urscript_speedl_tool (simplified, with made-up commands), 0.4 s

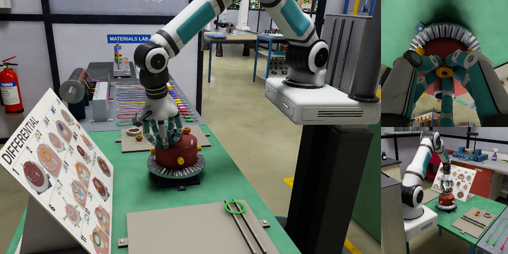R -65 378 833, 13 98 16, -11 -15 98, 22, tips 0 -20 146, 18 -9 146, 14 13 146, -6 17 146, -19 -3 146. Base. Camera 513, 1 37 93, 100 -2 0

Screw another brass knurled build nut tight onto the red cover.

speedl(in_tool([0.000, 0.000, 0.000, 0.00, 0.00, 0.00]), a=5)
rq_move(214)
set_thumb([0.000, -0.007, 0.001])
set_index([0.008, -0.003, 0.000])
set_middle([0.006, 0.006, 0.001])
set_ring([-0.006, 0.008, 0.001])
set_little([-0.008, -0.002, 0.001])
set_base([0.000, 0.000, 0.000])
